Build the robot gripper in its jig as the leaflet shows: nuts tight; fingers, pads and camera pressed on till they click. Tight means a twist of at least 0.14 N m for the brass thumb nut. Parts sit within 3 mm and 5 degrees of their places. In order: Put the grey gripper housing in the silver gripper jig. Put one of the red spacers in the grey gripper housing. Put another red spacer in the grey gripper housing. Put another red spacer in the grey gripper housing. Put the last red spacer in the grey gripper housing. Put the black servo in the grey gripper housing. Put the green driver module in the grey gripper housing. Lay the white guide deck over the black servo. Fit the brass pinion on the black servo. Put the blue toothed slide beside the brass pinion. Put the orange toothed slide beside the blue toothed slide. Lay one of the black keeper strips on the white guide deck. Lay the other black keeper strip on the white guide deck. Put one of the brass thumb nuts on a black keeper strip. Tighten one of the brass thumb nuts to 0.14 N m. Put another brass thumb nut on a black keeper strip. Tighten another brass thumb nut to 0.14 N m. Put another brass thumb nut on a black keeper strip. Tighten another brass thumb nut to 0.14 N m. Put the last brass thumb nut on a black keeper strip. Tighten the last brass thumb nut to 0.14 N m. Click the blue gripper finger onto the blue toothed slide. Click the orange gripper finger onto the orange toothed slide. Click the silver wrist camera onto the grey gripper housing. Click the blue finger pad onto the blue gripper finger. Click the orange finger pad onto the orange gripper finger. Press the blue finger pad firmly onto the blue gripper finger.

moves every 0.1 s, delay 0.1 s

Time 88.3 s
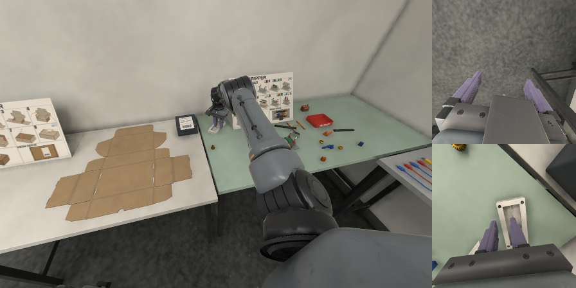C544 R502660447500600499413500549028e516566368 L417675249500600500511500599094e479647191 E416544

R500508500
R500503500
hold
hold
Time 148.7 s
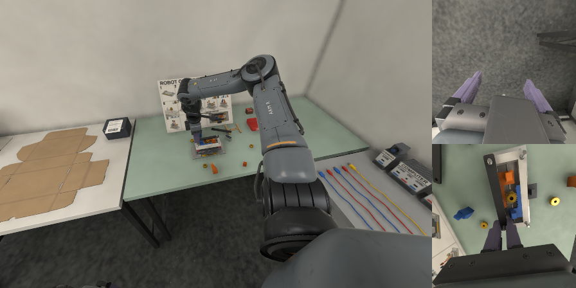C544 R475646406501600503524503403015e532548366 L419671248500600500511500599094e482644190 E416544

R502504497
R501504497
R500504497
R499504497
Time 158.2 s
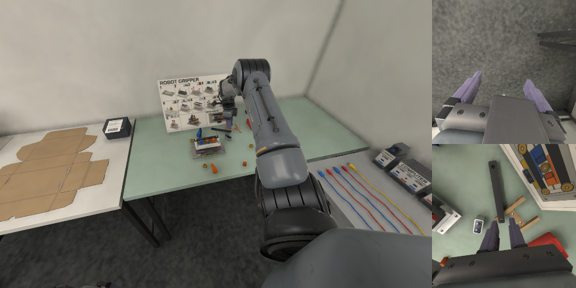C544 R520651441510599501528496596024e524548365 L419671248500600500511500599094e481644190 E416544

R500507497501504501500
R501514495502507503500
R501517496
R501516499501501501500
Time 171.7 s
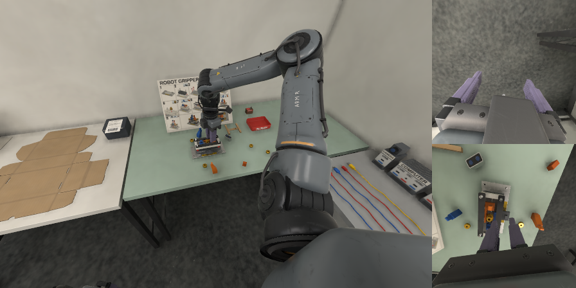C544 R497634395500600500560500420024e551532357 L419671248500600500511500599094e481644190 E416544

R554505503500469500500
R554508503500469500500
R554509502500469500500
R554510502500469500500
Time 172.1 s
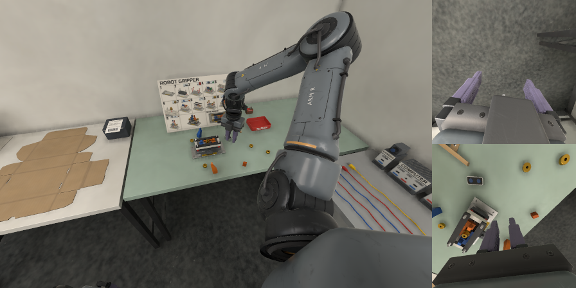C544 R521637396500600499590500457024e561524348 L419672248500600500511500599094e482644190 E416544

R553510502501469500500
R553510502501469500500
R554510502500470500500
R554510502500470500500
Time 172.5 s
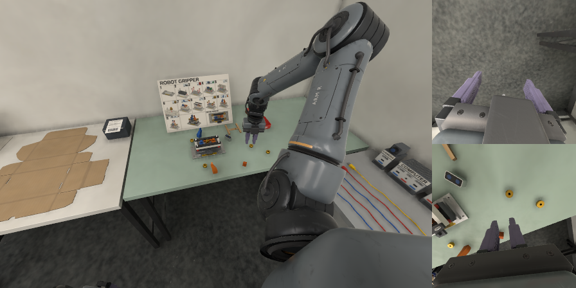C544 R545642396500600500600500503024e566520343 L419671248500600500511500599094e481644190 E416544

R551511503501471500500
R545514502501473499500
R532517501500480499500
R515519501500491500500
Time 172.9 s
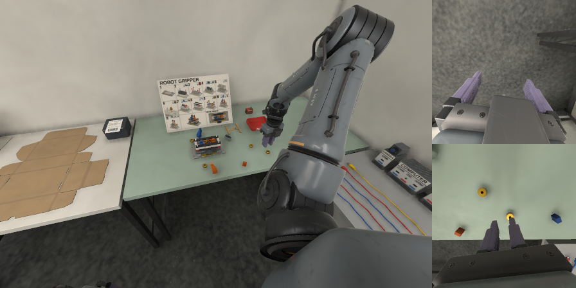C544 R567648397500600500590500544024e567521342 L419672248500600500511500599094e481644190 E416544

R504515500
hold
R500501500
hold
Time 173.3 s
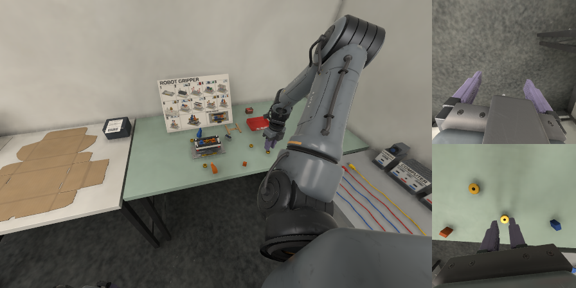C544 R569653397500600500588500548024e568524345 L419671248500600500511500599094e481644190 E416544

hold
hold
R500500500500499500513
hold
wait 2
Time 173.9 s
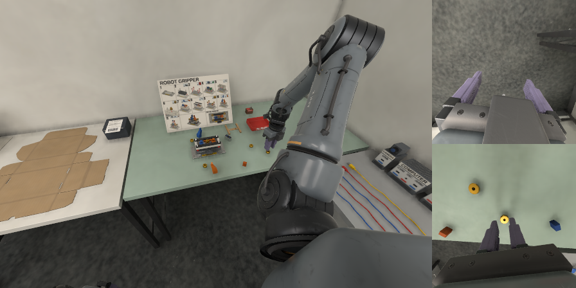C544 R569653397500600500587500548032e568524345 L419671248500600500511500599094e481644190 E416544

hold
hold
R500504500
R501512500
R501517500
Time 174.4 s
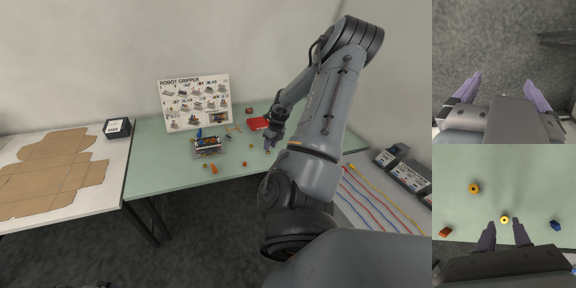C544 R569653397500600500588500548037e568525346 L419671248500600500511500599094e481644190 E416544

R501516500
R500512500
R500505500
hold
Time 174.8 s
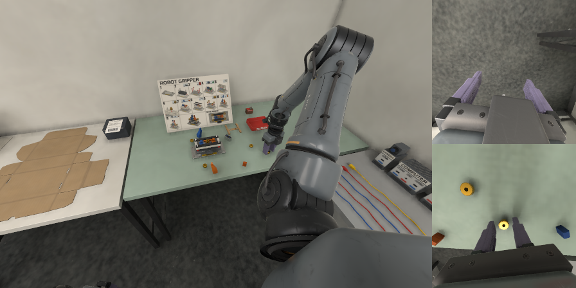C544 R569660397500600500588500548037e568529349 L419671248500600500511500599094e481644190 E416544

hold
hold
hold
R500500500500500500463
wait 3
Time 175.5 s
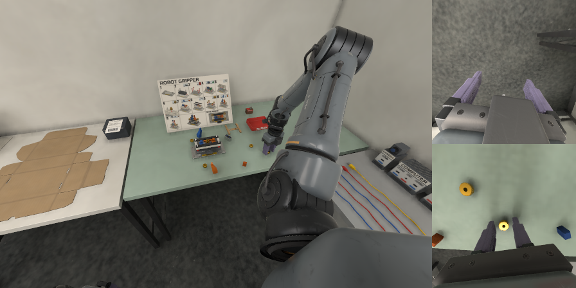C544 R569660397500600500588500548035e568529349 L419671248500600500511500599094e481644190 E416544

hold
hold
R495496500500497500500
R487489501500490500500
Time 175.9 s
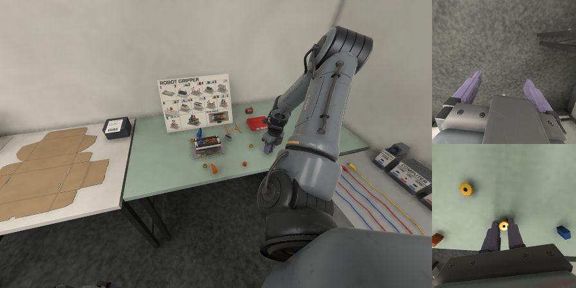C544 R569660397500600500587500549020e568529349 L419672248500600500511500599094e481644190 E416544

R476484502500479500500
R463482503500468500500
R454481504500462500500
R451482504500459500500
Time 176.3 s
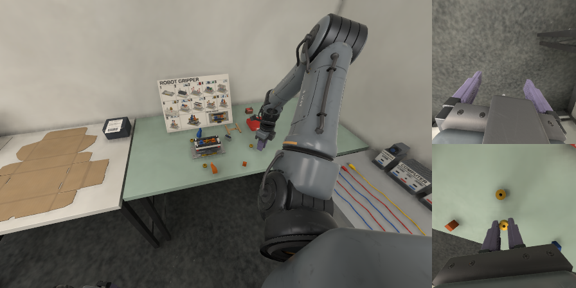C544 R556653398500600500562500578020e562524348 L419672248500600500511500599094e481644190 E416544

R450483504500458500500
R450483504500458500500
R450483504499458500500
R450484504500458500500
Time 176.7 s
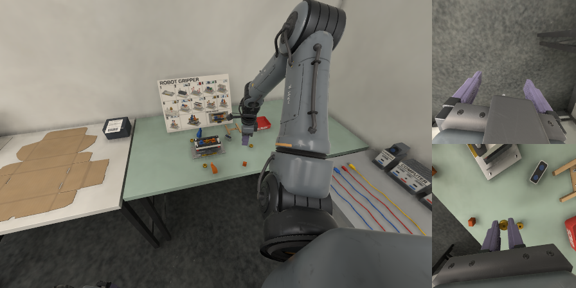C544 R534645400500600500502500600020e548518348 L419672248500600500511500599094e481644190 E416544

R450484504500458500500
R450485504500458500500
R449487504500457500500
R449490504500456500500
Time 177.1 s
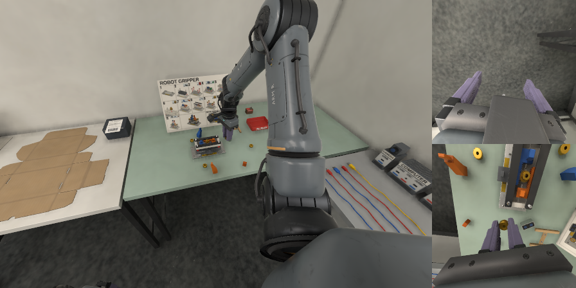C544 R511638402500600500440500580020e533515346 L419672248500600500511500599094e481644190 E416544

R448493504500456501500
R448496504500456501500
R450499504500458500500
R454501504500461500500
